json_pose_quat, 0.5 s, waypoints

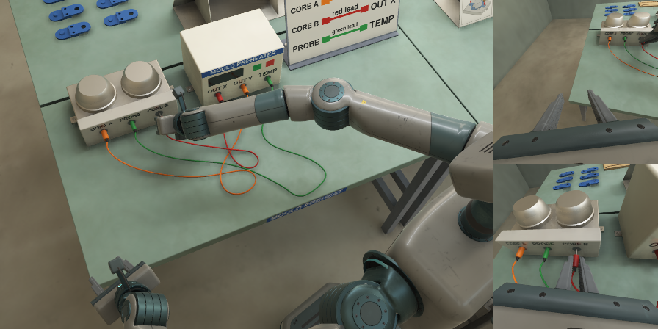R 842 183 59, 69 2 -72, -23 -94 -25, 14. L 496 545 164, 71 6 -70, 9 -100 0, 60. Base. Camera 36 545 1270, 39 -33 -86, -61 -79 3
{"right": {"position": [0.842, 0.183, 0.059], "rotation": [0.074, -0.914, 0.158, -0.366], "gripper": 0.014}, "left": {"position": [0.496, 0.545, 0.164], "rotation": [0.017, -0.922, -0.042, -0.385], "gripper": 0.060}, "base": [0.000, 0.000, 0.000]}

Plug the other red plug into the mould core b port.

{"right": {"position": [0.869, 0.177, 0.059], "rotation": [0.075, -0.914, 0.157, -0.367], "gripper": 0.000}}
